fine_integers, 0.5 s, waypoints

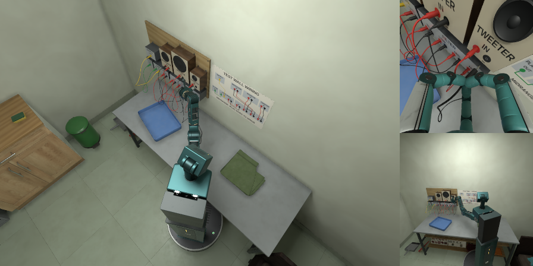R 730 196 410, 74 2 -68, -12 -98 -16, 1, tips 0 -10 137, 5 3 134, -9 5 138. Base. Camera -314 -129 1620, 50 12 -86, 22 -98 0
72971,19557,40966,-27749,2617,-12120,57,0,-1010,13693,494,285,13369,-863,498,13758,0,0,0

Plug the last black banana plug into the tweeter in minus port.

75166,18332,40918,-27693,2825,-12437,45,0,378,12575,-797,-510,12159,1138,-602,11946,-2,0,-1
